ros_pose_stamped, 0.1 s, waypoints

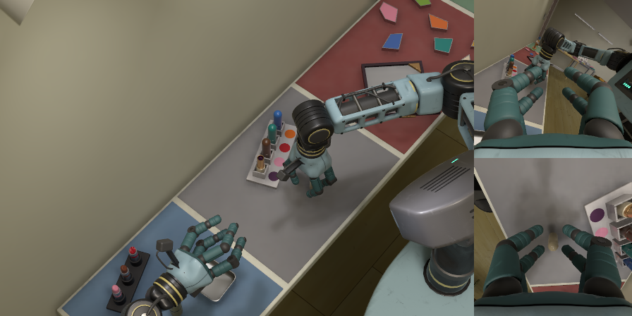R 439 -170 834, -1 0 -100, 100 -9 -1, 27, tips 19 -22 131, 19 22 131, -19 22 132, -19 -22 131. L 419 98 1013, 1 -100 0, -87 0 50, 32, tips 19 24 131, 19 -24 131, -19 -24 131, -19 24 131. Base. Camera -62 527 2288, 38 -37 -85, -74 -67 -4
right_pose: {position: {x: 0.4386, y: -0.1702, z: 0.8336}, orientation: {x: -0.737, y: -0.676, z: 0.003, w: 0.002}}
right_gripper: {position: 0.0273}
right_thumb: {thumb_x: 0.0186, thumb_y: -0.0218, thumb_z: 0.1313}
right_index: {index_x: 0.0186, index_y: 0.0217, index_z: 0.1314}
right_middle: {middle_x: -0.0186, middle_y: 0.0223, middle_z: 0.1315}
right_ring: {ring_x: -0.0186, ring_y: -0.0220, ring_z: 0.1311}
left_pose: {position: {x: 0.4194, y: 0.0978, z: 1.0126}, orientation: {x: 0.613, y: -0.352, z: 0.355, w: 0.611}}
left_gripper: {position: 0.0321}
left_thumb: {thumb_x: 0.0186, thumb_y: 0.0241, thumb_z: 0.1310}
left_index: {index_x: 0.0186, index_y: -0.0241, index_z: 0.1311}
left_middle: {middle_x: -0.0186, middle_y: -0.0242, middle_z: 0.1306}
left_ring: {ring_x: -0.0186, ring_y: 0.0235, ring_z: 0.1307}
base: {forward: 0.0000, left: 0.0000, turn_left: 0.000}

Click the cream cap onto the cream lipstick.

right_pose: {position: {x: 0.4385, y: -0.1696, z: 0.8277}, orientation: {x: -0.737, y: -0.676, z: 0.002, w: 0.001}}
right_gripper: {position: 0.0272}
right_thumb: {thumb_x: 0.0186, thumb_y: -0.0232, thumb_z: 0.1313}
right_index: {index_x: 0.0186, index_y: 0.0222, index_z: 0.1314}
right_middle: {middle_x: -0.0186, middle_y: 0.0222, middle_z: 0.1316}
right_ring: {ring_x: -0.0186, ring_y: -0.0220, ring_z: 0.1315}
left_pose: {position: {x: 0.4197, y: 0.0985, z: 1.0122}, orientation: {x: 0.615, y: -0.348, z: 0.351, w: 0.614}}
left_gripper: {position: 0.0322}
left_index: {index_x: 0.0186, index_y: -0.0243, index_z: 0.1310}
left_middle: {middle_x: -0.0186, middle_y: -0.0243, middle_z: 0.1305}
left_ring: {ring_x: -0.0186, ring_y: 0.0230, ring_z: 0.1307}
base: {forward: 0.0005, left: -0.0004, turn_left: 0.000}
